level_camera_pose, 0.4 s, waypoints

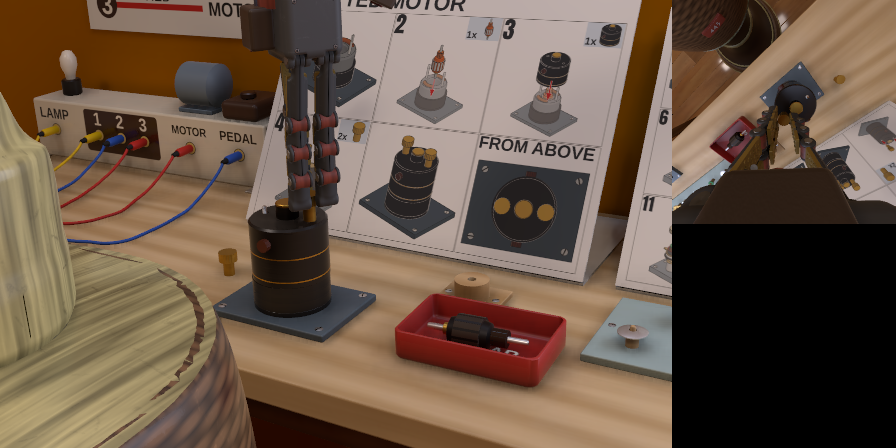R -40 276 834, 0 100 0, -36 0 93, 19. Camera 411, -2 36 93, 100 5 0
R490569458500600500464500593019

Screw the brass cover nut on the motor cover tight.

R490569458500600499560501580014
